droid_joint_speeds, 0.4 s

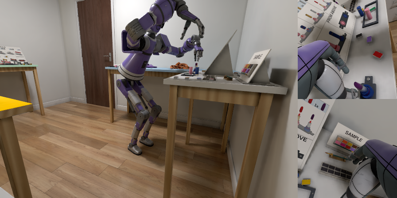R joints 124 47 -54 103 -112 102 -134, 562 -204 1076, 0 0 -100, 100 0 0, 96, tips 15 -12 123, 21 106 124, 4 106 125, -13 107 122. L joints 64 79 -10 124 98 -76 -7, 431 274 960, 0 0 -100, -71 71 0, 22, tips 15 -21 124, 15 -73 125, 6 -44 73, -10 -40 66. Torso joints 318. Base. Camera 910 -1029 929, -60 76 -26, 78 62 2

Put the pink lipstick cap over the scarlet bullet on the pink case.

[0.00, 0.00, 0.00, 0.00, 0.00, 0.00, 0.00, 0.00, 0.000, 0.000, 0.000, 0.000, 0.000, 0.000, 0.000, 0.000, 0.000, 0.000, 0.000, 0.000, 0.74, -0.55, -0.42, 0.05, -0.34, -0.47, 0.49, 0.69, -0.001, 0.013, 0.000, 0.000, -0.012, 0.000, 0.000, 0.000, 0.004, 0.000, 0.000, 0.000, 0.000, 0.000, 0.000, 0.000]
